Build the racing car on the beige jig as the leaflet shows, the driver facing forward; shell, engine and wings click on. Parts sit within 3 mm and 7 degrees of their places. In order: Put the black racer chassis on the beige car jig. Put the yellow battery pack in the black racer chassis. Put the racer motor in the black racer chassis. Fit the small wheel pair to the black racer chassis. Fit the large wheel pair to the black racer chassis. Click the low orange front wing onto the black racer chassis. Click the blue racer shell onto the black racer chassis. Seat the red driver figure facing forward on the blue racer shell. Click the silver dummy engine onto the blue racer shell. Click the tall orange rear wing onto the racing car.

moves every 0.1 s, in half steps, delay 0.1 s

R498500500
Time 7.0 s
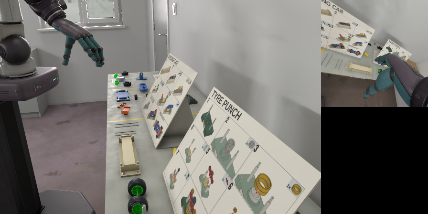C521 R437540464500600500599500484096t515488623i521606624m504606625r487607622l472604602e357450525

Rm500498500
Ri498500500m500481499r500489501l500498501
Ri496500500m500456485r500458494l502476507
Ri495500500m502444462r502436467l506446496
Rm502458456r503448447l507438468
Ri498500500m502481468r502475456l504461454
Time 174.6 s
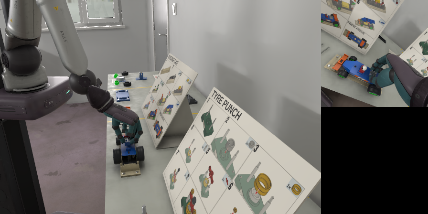C521 R469601449499600503599501513013t515533624i524560626m507561625r490543556l478542551e419465447

R498510500
hold
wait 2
R498502500
R498498500t502515495i499492497m499493497
Rt501505499i500497499m500498499
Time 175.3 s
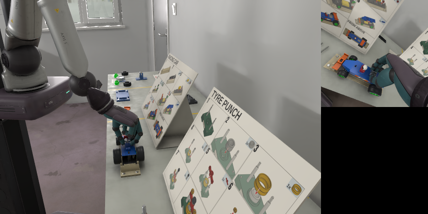C521 R469602449499600503599501513013t515533624i524560625m507561625r490543556l478542551e419465447

Rt500499500i500501500m500501500
Rt500497500i500504500m500503500
Rt500496500i500505500m500505500
Rt500495500i500507500m500507500r500498504l500498504
Ri500505500m500504500r500499504l500499503
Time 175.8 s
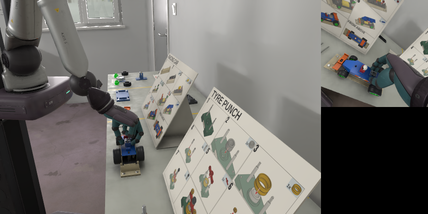C521 R469602449499600503599501513023t515528624i524565625m506566625r490542556l478541551e419465447

Rt500498500r500498507l501498506
Rl501499503
R498498500r500500504l500500502
R498496500i500499500r500500502l500500502
Rr500500502
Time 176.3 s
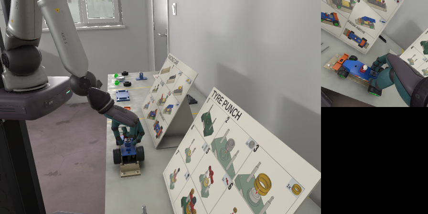C521 R469602449499600503599501513027t514526624i524568625m506568625r490541564l478540557e419465447

Rr500500502
Rr500500502l500500502
hold
Rl501500501
hold
R498490498
R498472498
R497444507500498500500
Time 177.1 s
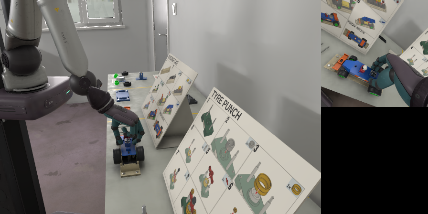C521 R469601449499600503599501513027t514526624i524567625m506568625r490541566l479539559e418464448

R496416519500492498500
R491412545498484498500t501488500i500512500m500512501
R486430579496470499500t501478500i500523500m500523501
R484456608496460499500
R481480625496454499500
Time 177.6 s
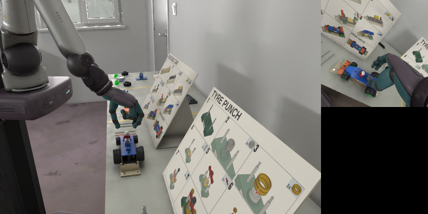C521 R468586457500600501597500523057t515511625i524583626m506583626r490541566l479539559e403456458

R482492628496452499500
R481498631495450497500
R481500633495450497500
R479500633495450497500
R479500631495450497500
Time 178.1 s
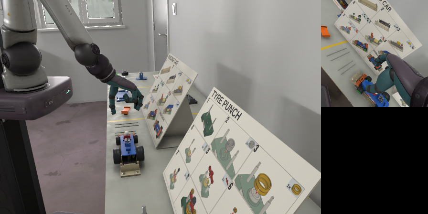C521 R464585484501600497584501554072t515504624i524590625m506590626r490541566l479539559e404454464

R479500631497450495500
R479500631497452495500
R479498631497450495500
R479498631497450495500
R481498631499450494500
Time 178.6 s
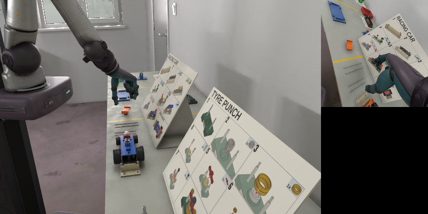C521 R460585511506600495560501580072t515504624i524590625m506590626r490541566l479539559e409455468

R480498629499452494500
R478500629499452494500
R480504627499452494500
R479514625501452494500
R483530606501460496500
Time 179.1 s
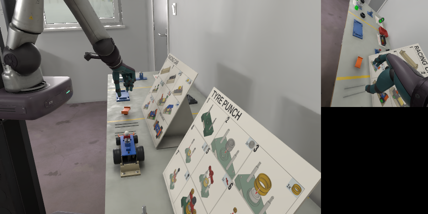C521 R457585537511599496529501596072t515504624i524590625m506590626r490541566l479539559e422460473

R485550575502470498500
R491564545502482498500
R494574522
R500574508
R500560500
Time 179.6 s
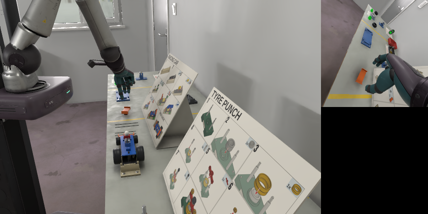C521 R455597550513599499512500599072t515504624i524590625m506590626r490541566l479539559e432467491

R500542498500500498500
R499522496
R498512498
hold
hold
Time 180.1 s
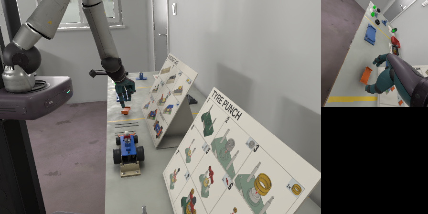C521 R455604550513599499512500599072t515504624i524590625m506590626r490541566l479539559e435470497

hold
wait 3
R499498496
hold
hold
hold
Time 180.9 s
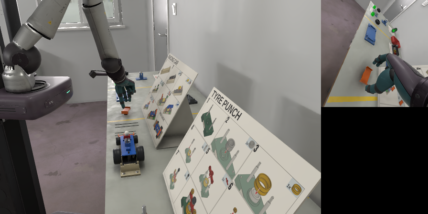C521 R455604550514599499512500599072t515504624i524590625m506590626r490541566l479539559e435470497

R498500498
R498510498500498500500
R498520498
R498532498
R500538498500498500500t500506500i500495500m500495500
R498536498
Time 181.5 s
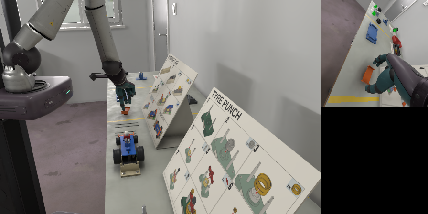C521 R455609550513599499511500599070t515504624i524589625m506590626r490541566l479539559e438473500

R498532498i500495500m500495500
R498520498t499505500i500495500m500495500
R498510498500500498500i500495500m500495500
Rt500504500i500495500m500494500
Rt501500500i500499500m500499499
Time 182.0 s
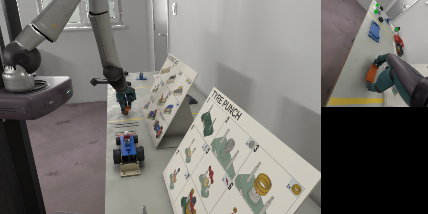C521 R455613550514599499511500599057t515511624i524582625m506582626r490541566l479539559e440476503

Rt501508500i499497500m500497499r500500499l500500499
Rt501516499i499494500m500494499r500500497l500500497
Rt501520497i499491499m500491498
Rr500500497
Rt501519497i499489499m500489498r500500497l501501498
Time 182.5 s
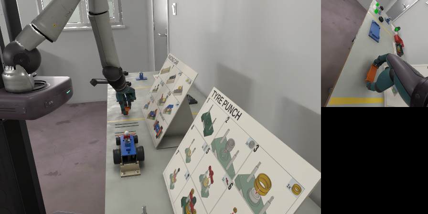C521 R455613550514599498511500599054t515512624i524581625m507581625r490541562l479540556e440476503

Rl501501498
R498488498r500500497l501501498
R498470498m499490498r500500497l500500498
R498440498
R498408498r500501497l500500498
R498398498e447440411
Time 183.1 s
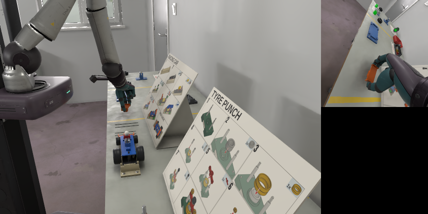C521 R455606550514599499511500599054t515512624i523581625m506581625r490541559l479540553e436471497

R499410494e455452413
R500430492500502500500t500520497i500490499r500501498l500501499e467468423
R500442490e480480425
R500444492e479484429
R502446481500506500500e464478444
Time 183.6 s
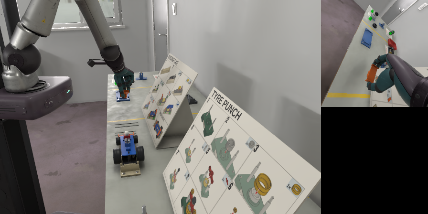C521 R455590549514599498511500599054t515512624i524581625m506581625r490542556l478541551e428463481

R507446447500518500500e432464459
R510452410500532500500
R513466377500542500500
R514482362500546500500
R517494355500548500500
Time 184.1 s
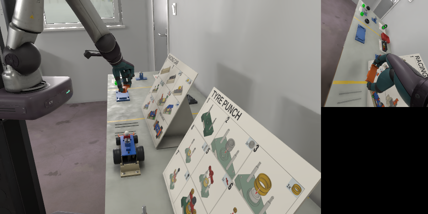C521 R458582532514599496532500595054t514512624i524581625m506581625r490542556l478542551e412456473

R517498355500550500500
R518500353500550500500
R518500351500550500500
R518500351498550500500
R516500354498550500500
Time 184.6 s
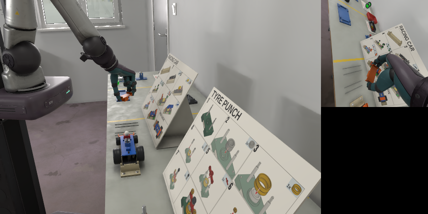C521 R462582502511599492562499578054t514512624i524581625m506581625r490542556l478542551e402453470

R516498354498550500500
R516498354500550500500
R518498351500550500500
R518500351500550500500
R518500353498550500500
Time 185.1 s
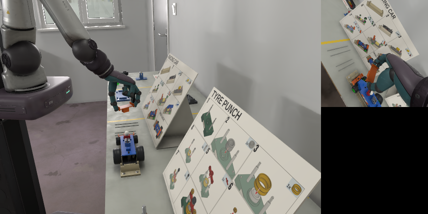C521 R466582472507599489586499552054t514512624i524581625m506581625r490542556l478542551e399453467

R518502353498550500500
R517508357498548500500
R516522370498544500500
R512546399500534500500
R506566431498524500500
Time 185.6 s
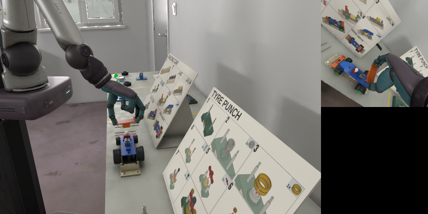C521 R469585445503599487598500522054t514512624i524581625m506581625r490542556l478542551e405456459

R502570463
R501558484
R499536494
hold
hold
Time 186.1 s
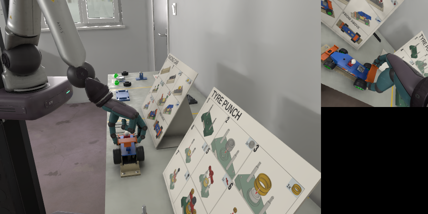C521 R470596440502599486599500517054t514512624i524581625m506581625r490542556l478542551e416461453

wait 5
R498500502
hold
hold
Rt502519498i499490499m500491499r499501500
hold
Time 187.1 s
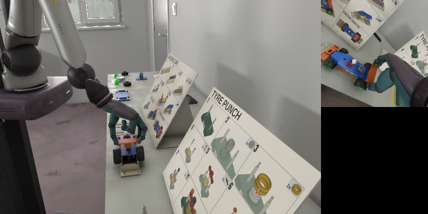C521 R470596440502599486599500517054t514512624i524581625m506581625r490542556l478542551e416461454

hold
R498498500
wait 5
R498500500502500498500
R500502498
R500506498
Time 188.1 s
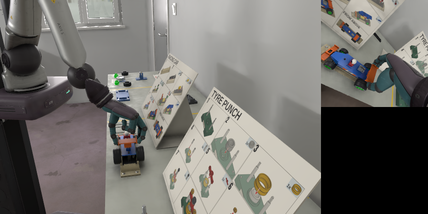C521 R470596441502599486599500517054t515512624i524581625m506581626r490543556l478542551e417462453

R500508498
R498510500
R498510500
R498510500
R498508500
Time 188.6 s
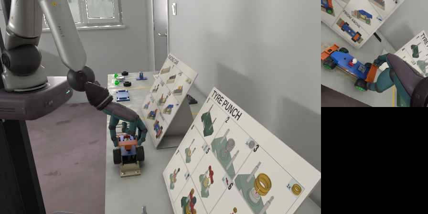C521 R470598440503599487599499517054t515512624i524581625m506581626r490543556l478542551e419463452

R498508500
R498508500
R498510500
R498510500
R498510500
